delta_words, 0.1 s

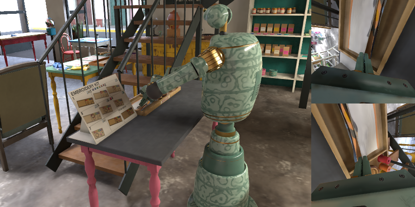R -9 621 1870, -51 82 27, -73 -58 37, 2. L -103 621 1681, -52 81 26, 72 58 -37, 2. Base. Camera 1520, -1 35 94, 100 2 0

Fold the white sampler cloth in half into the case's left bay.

R right 9 down 7 near 5 tipaway 1 tipleft 1 open 1 L right 9 down 6 near 5 tipleft 1 close 2 B500500500
